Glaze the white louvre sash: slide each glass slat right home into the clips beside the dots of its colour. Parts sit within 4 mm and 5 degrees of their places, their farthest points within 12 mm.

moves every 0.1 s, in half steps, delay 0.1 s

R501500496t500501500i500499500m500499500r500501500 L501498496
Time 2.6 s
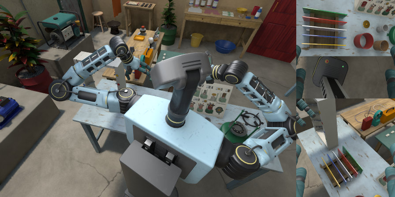C548 R558616394445551566576497565112t519434631i519566631m481566631r481434631e643628323 L496635410538588528592467480112t519566631i519434631m481434631r481566631e416622363

R509506495499500498500t500512500i500488500m500488500r500512500 L501494497499498496500
R518516491497500497500 L499488498497496491500
R540534487494500494500t500511499i500489499m500489499r500511499 L498480501493492486500
R560552483488500491500t500511499i500490499m500490499r500510499 L496470501490488478500
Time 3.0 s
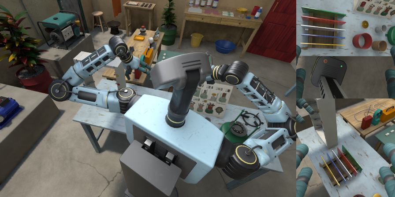C548 R559618394446552566576496565094t519445631i519556632m481556632r481444632e644628322 L496634411540588527592464481112t519566631i519434631m481434631r481566631e416623363

R579570478486502490500t500512500i500489500m500489500r500511500 L495464504488486473500
R592582473483502487500t500513500i500488500m500488500r500512500 L495460504486484469500
R600588470480502486500t500513500i500488500m500488500r500512500 L495460504486484469500
R602592471477502485500t500512500i500488500m500488500r500512500 L495460504486484469500
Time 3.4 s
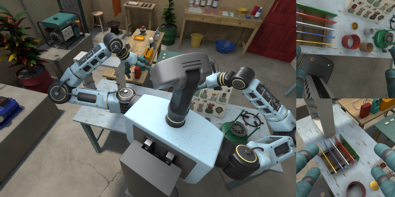C548 R571628391449559562576497565067t519460631i519543631m481543631r481457631e647633313 L496629412550583525587451490112t519566631i519434631m481434631r481566631e416624361

R604592471477502485500t500512500i500488500m500488500r500512500 L495460504485484469500
R605594472477502485500t500512500i500488500m500488500r500512500 L495460504484484468500
R604594471479502484500t500512500i500488500m500488500r500512500 L494460506484484468500
R604594471479502484500t500511500i500488500m500488500r500512500 L493460505486484467500
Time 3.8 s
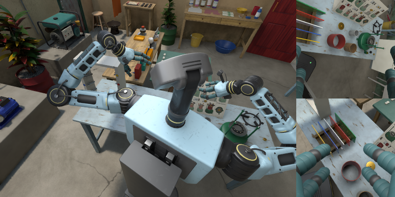C548 R587643387454569556576499564038t519475631i519529631m481529631r481471631e650638301 L496623413561576523578437502112t519566631i519434631m481434631r481566631e416625358

R602594471479502484500t500505500i500489500m500489500r500511500 L493460505486484467500
R602592471479502484500t500503500i500494500m500494500r500506500 L495460504486484467500
R600590472479502484500i500499500m500499500r500501500 L495460504486484469500
R595586474480502486500t500506499i500494498m500494498r500506498 L495460504486484469500
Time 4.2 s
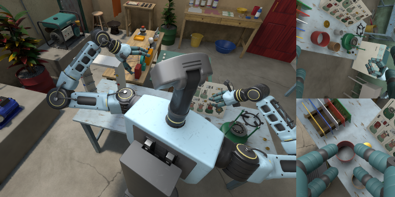C548 R603657383461578548577499564019t519483631i519518631m481518631r481482631e651640290 L495616414571566524565425513112t519566631i519434631m481434631r481566631e415627356

R581574477483502487500t500501500i500498500m500498500r500502500 L495464504488486473500
R563558481486500490500t500503499i500493498m500493498r500507498 L495470504489488476500
R542538487t500498501i500500501m500500501r500500501 L496480501492492484500
hold
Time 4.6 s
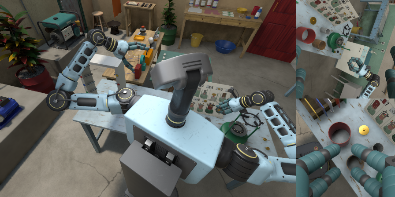C548 R615668380465584541577500564012t519486630i519514630m481514630r481486630e650641285 L495611415578557525553418523112t519566631i519434631m481434631r481566631e415628354

Ri500502501m500502501r500498501
R503502497t500499500
hold
L499498496
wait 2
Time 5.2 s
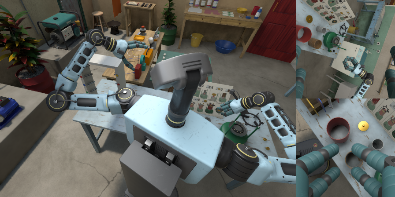C548 R617670380466585540577501564015t519484631i519516631m481516631r481484631e650641284 L494610415579555525550417525112t519566631i519434631m481434631r481566631e415628353

R499498496
R498498494 L498498494
hold
hold
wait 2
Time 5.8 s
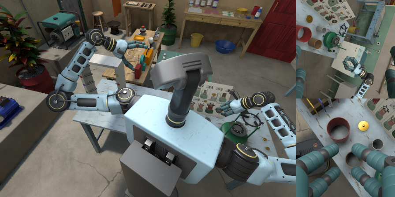C548 R617670379466585540577500564015t519484631i519516631m481516631r481484631e650641284 L494610415579555525550417525112t519566631i519434631m481434631r481566631e415628353

hold
B499503504
B497510513
B494520527
L489500500499500498500 B490530541
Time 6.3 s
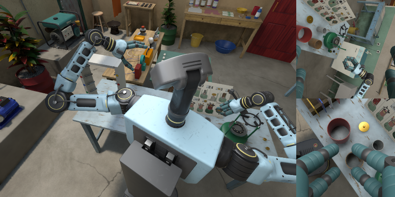C548 R616671381465585540576501565015t519484631i519516631m481516631r481484631e649641286 L493610414579556526550417525112t519566631i519434631m481434631r481566631e413628352

B486540553
B483547563
B481553571
B479556577
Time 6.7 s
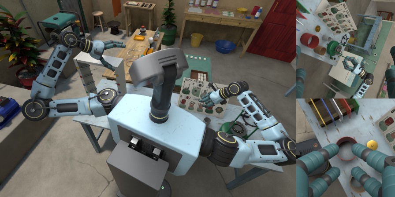C548 R588670397460585534566501575015t519484631i519516631m481516631r481484631e635641308 L462610413575555537545417532112t519566631i519434631m481434631r481566631e393628339

B478559579
B477558579
B478556577
B480553572
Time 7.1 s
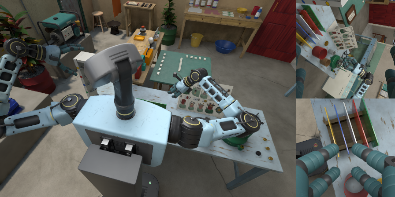C548 R542670413454585525548501588015t519484631i519516631m481516631r481484631e608641337 L415610401565555553537417541112t519566631i519434631m481434631r481566631e365628314

B483548564
B486540554
B489531543
B493522530
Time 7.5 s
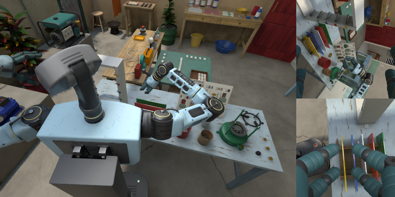C548 R500670419450585516531500595015t519484631i519516631m481516631r481484631e580641356 L378610383554555564528417548112t519566631i519434631m481434631r481566631e345628289

B496512516
hold
hold
R504500501
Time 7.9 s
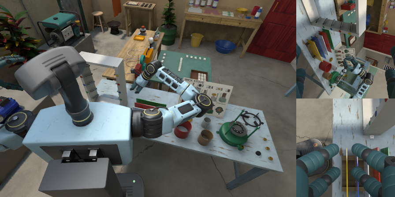C548 R488670419449585513525500597015t519484631i519516631m481516631r481484631e572641361 L368610375550555567526417549112t519566631i519434631m481434631r481566631e341628280

hold
hold
hold
hold
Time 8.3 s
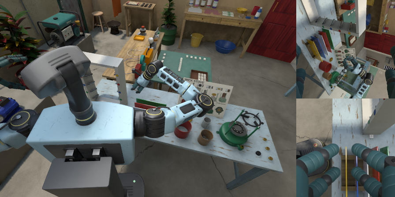C548 R489670419449585513525501597015t519484631i519516631m481516631r481484631e572641361 L369610376550555567526417549112t519566631i519434631m481434631r481566631e341628280

hold
hold
hold
R501504497 L501504497
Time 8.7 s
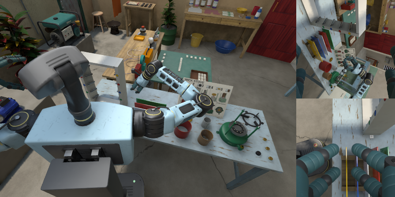C548 R489670419449585513525500597015t519484631i519516631m481516631r481484631e571641361 L369610376550555567526417549112t519566631i519434631m481434631r481566631e341628280

R499514498e500514500 L499514496e500514500
R499526496e500528500 L499526496e500528500
R501540497e500542500 L501540496e498542501
R501550497e500550500 L501550497e502550499
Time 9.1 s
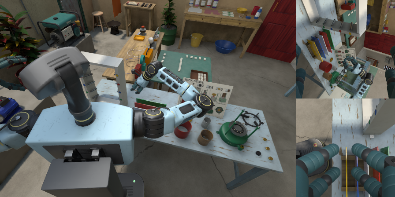C548 R489672419449585513525500597015t519484631i519516631m481516631r481484631e571642361 L369611376550555567526417549112t519566631i519434631m481434631r481566631e341630280

R501562497e501558497 L503562497e503558497
R501564497e501560497 L501566497e504560494
R501562497e499560498 L501562497e503560497
R501556497e500554500 L501556497e501554497
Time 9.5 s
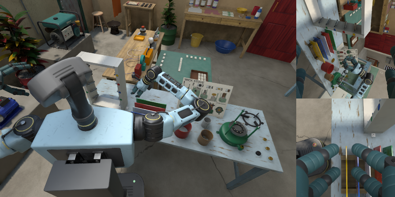C548 R489681419449585513525501597015t519484631i519516631m481516631r481484631e572651361 L369620376550555567526417549112t519566631i519434631m481434631r481566631e341638279

R501554497e500554500 L501554497e500554500
R501556497e500554500 L501556497e500556500
R501556497e500554500 L501556497e500556500
R501554497e500556500 L501554497e500556500
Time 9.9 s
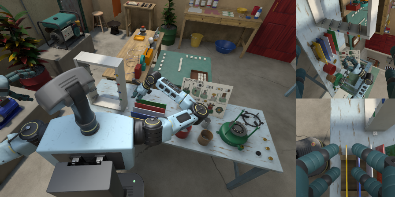C548 R489689419449585513525500597015t519484631i519516631m481516631r481484631e572659361 L369629376550555567526417549112t519566631i519434631m481434631r481566631e341646279

R501556497e500558500 L501556497e500556500
R501556497e500558500 L501554497e500558500
R499556498e500558500 L501556497e498558501
R499554498e500554500 L501554497e500556500
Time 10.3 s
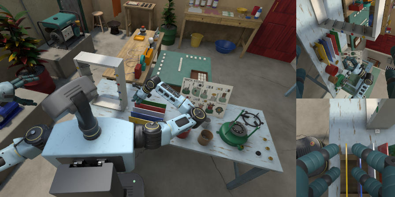C548 R489698419449585513525500597015t519484631i519516631m481516631r481484631e572668361 L369638376550555567526417549112t519566631i519434631m481434631r481566631e341655279

R499550498e500552500 L501550497e500552500
R501550497e500550500 L501548497e500550500
R501550497e500552500 L501548497e500550500
R501550497e500552500 L501550497e500552500
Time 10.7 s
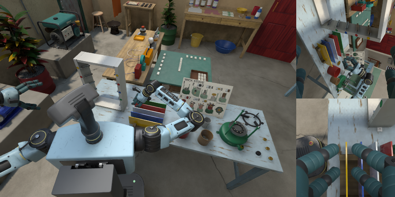C548 R489706419449585513525500597015t519484631i519516631m481516631r481484631e572676361 L369646376550555567526417549112t519566631i519434631m481434631r481566631e341663279

R502548499e500552500 L501550497e500552500
R502548499e500550500 L501548497e500550500
R502550499e500550500 L501550497e500550500
R501550497e500550500 L501550497e500552500
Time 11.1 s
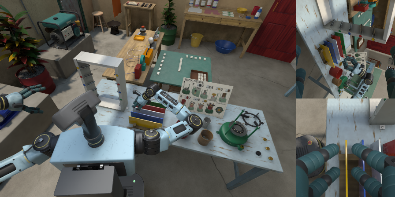C548 R489714419449585513525500597015t519484631i519516631m481516631r481484631e572683361 L369653376550555567526417549112t519566631i519434631m481434631r481566631e341671279

R501550497e500550500 L501550497e500552500
R501550497e500550500 L501550497e500552500
R501548497e500550500 L501548497e500550500
R499550498e500550500 L501550497e500550500
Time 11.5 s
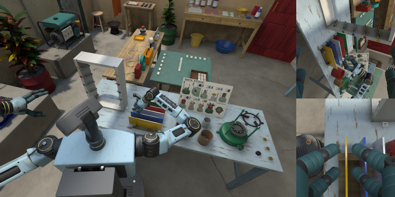C548 R489721419449585513525500597015t519484631i519516631m481516631r481484631e572691361 L369661376550555567526417549112t519566631i519434631m481434631r481566631e341678279

R499546498e500548500 L501546497e500548500
R499542498e501546502 L501542497e499546503
R501532497e499544503 L499532498e496542506
R501520497 L499520498e495532504
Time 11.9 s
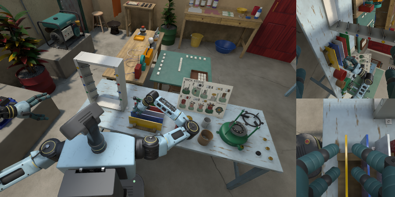C548 R489729419449585513525500597015t519484631i519516631m481516631r481484631e571698361 L369668376550555567526417549112t519566631i519434631m481434631r481566631e341686279

L501510497
hold
hold
hold
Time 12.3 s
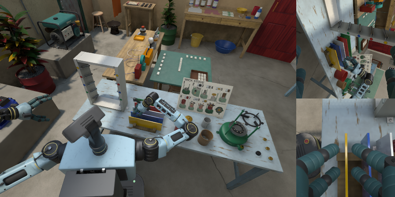C548 R489731419449585513525500597015t519484631i519516631m481516631r481484631e571703361 L369671376550555567526417549112t519566631i519434631m481434631r481566631e341689280

R513510495502500499500
R527520492504502499500
R550536484506502498500
R566548478506504498500
